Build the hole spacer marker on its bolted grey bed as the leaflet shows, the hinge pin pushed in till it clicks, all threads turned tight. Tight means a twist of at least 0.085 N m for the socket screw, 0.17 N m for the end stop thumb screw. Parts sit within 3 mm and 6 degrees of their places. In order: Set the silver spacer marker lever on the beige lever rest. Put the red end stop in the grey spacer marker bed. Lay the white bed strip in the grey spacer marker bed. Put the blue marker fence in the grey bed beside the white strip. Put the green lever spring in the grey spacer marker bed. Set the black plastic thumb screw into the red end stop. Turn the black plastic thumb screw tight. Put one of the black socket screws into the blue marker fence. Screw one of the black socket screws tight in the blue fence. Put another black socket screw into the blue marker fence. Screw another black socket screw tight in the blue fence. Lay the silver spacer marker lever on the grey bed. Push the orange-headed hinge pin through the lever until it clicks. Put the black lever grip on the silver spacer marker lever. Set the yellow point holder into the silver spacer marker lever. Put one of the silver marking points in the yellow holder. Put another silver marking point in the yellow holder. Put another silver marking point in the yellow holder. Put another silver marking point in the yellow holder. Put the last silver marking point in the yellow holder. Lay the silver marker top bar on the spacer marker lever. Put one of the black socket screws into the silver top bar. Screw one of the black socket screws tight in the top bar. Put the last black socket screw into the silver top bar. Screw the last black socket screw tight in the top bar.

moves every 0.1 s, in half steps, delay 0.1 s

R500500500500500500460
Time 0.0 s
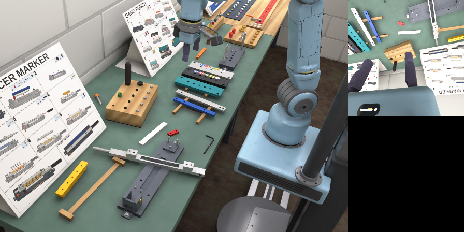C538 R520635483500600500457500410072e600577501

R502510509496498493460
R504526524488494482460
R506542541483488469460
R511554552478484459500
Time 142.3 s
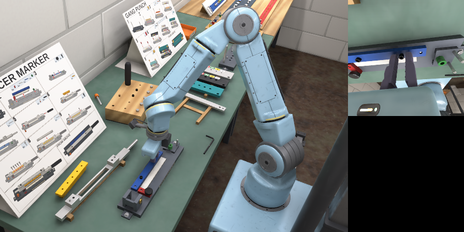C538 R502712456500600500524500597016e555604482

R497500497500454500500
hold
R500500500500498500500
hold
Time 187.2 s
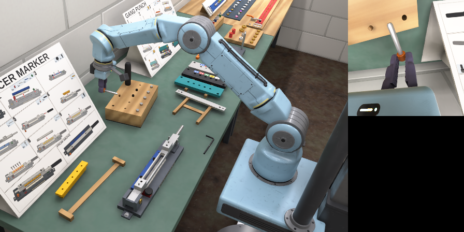C538 R452692514492599493488492401014e531614494

R551472398502418499500
R551474399502420499500
R550478401502422499500
R551482399502422499500e537460478
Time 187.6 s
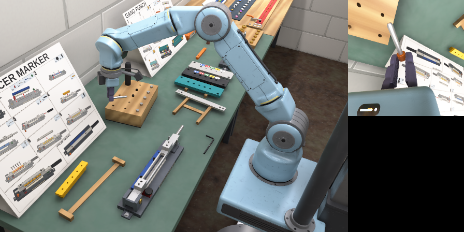C538 R462687495497600493541494409014e538605488

R551484399502420500500e534466480
R550488401502420500500
R551492399502422500500
R552494396502420500500
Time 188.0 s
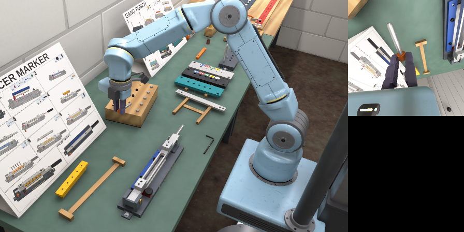C538 R474683473501600495586496448014e546596483

R552496396502418500500
R550500401501422502500
R551504398500420502500
R551510398500420502500
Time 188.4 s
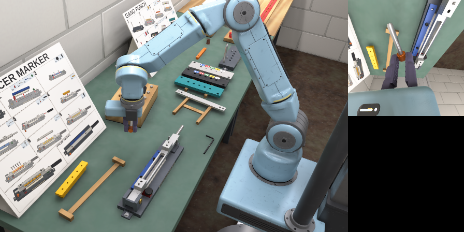C538 R485683451502600498600498507014e551592476

R548514401500422502500
R549520399500420502500
R546526402500422502500
R543536404500428502500
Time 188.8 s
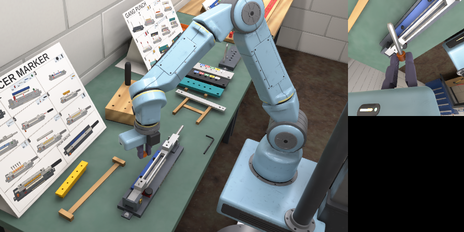C538 R497686428502600499577499563014e551591470

R543546406499438504500
R537564419500462502500
R530576433
R517576457498498500500
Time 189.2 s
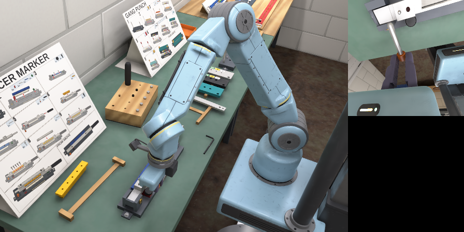C538 R506696409500600500542500591014e543595462

R507562479
R501534496
R500512500
hold
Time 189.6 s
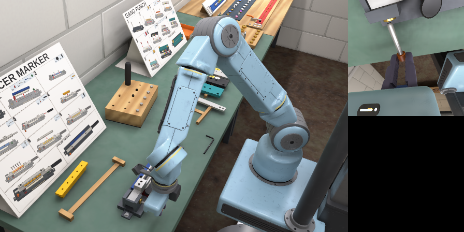C538 R508709402500600499541500591014e536602455

hold
hold
hold
R498500501500502500500
R495500503
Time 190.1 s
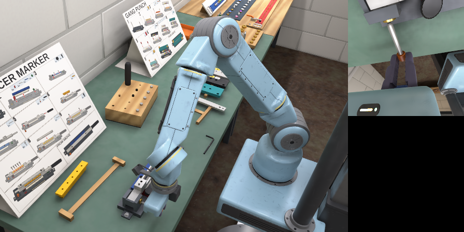C538 R508710402500600499542500591014e536602455

R490500506500502498500
R486500507
R482500508
R479500509
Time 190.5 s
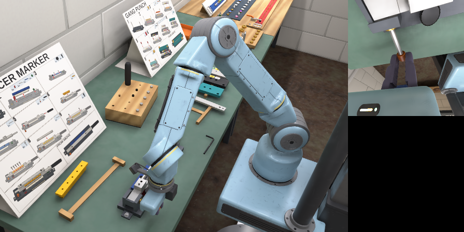C538 R506710404501600500543500590014e535602456

R479500511
R483500510
R490500506
R491500504500500502500
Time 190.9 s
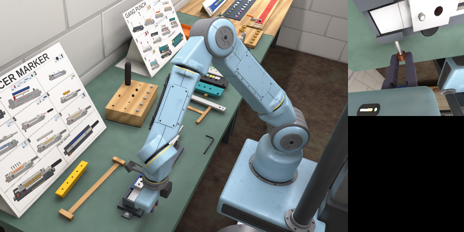C538 R503710405501600499542500591014e533604457

hold
hold
R498500501500500500510
R498500501500500500509
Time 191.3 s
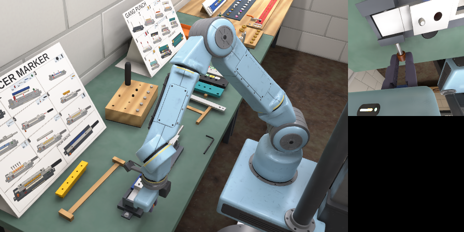C538 R502710406501600499542500591015e533604458

hold
hold
R503500497
R516500494
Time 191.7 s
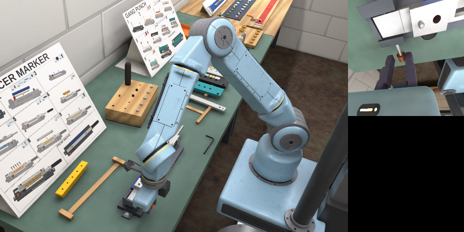C538 R502710406501600499543500590024e533604458

R526500488
R516504479
R494508476
R483506487
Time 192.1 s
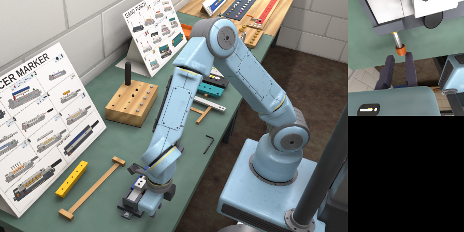C538 R505710403501600499542500591024e534603456

R481502501
R481500510
R474500512
R469500515
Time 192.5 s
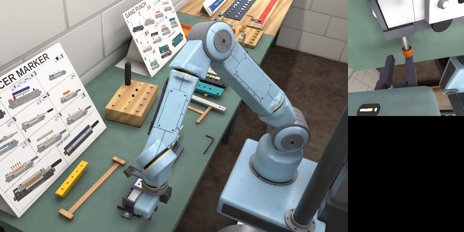C538 R503711402502600499542500591024e532605455

R463502517
R465502516
R467502514
R474502512
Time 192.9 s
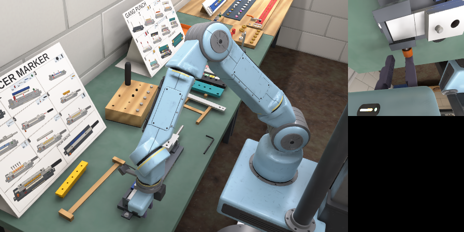C538 R499711404502600499542500591024e531607457

hold
R483502508
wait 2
R491502504
R500502500
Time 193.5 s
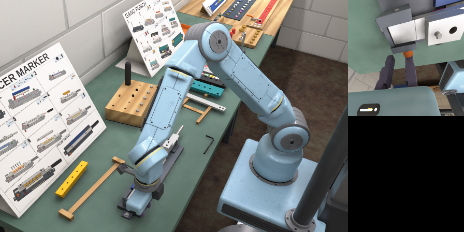C538 R498711404502600499542500591024e530607457

R505502497
R509498496
R507480498
R502462499
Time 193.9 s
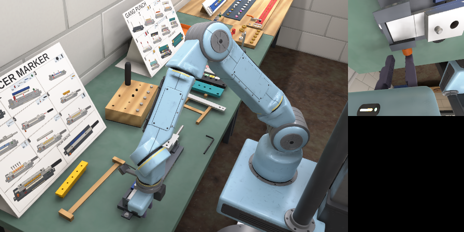C538 R499710403501600499543500591024e531606456

R500458500
R500464500
R500480500
hold
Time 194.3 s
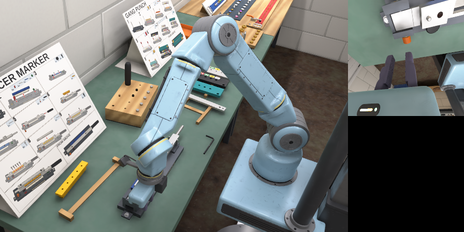C538 R499702403501600499542501591024e535602458

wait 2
B500501500
B499510500
R500500500 B499524500
B500537500
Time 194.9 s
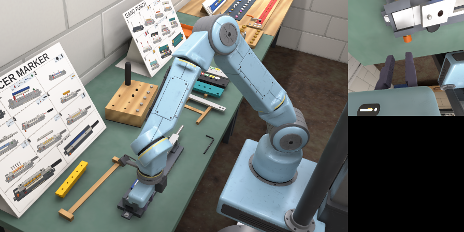C538 R499702402501600499542501591024e535602457

B500541500
B499536500
B499520500
hold
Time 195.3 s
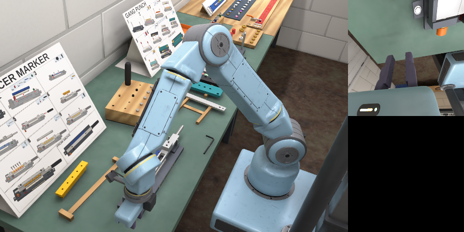C538 R492702387501600499542500591024e529602442

hold
hold
hold
hold
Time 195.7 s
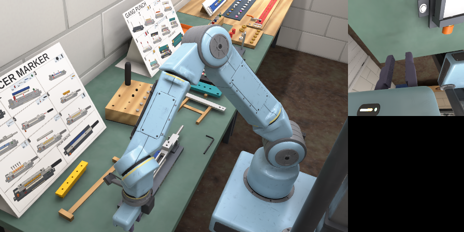C538 R492702386501600499542500591024e528602441

R499498504500500500511
R497492528503506505500
R494484556505512512500
R492478587510516517500
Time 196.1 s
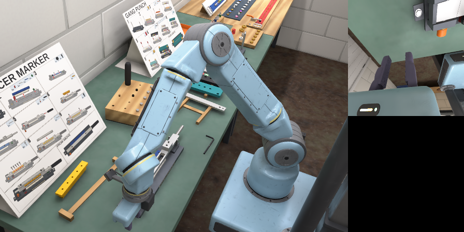C538 R491701390499600500545500589035e529600442

R489476607513518520500
R489474615515520522500
R488474619515522522500
R487478621515522520500
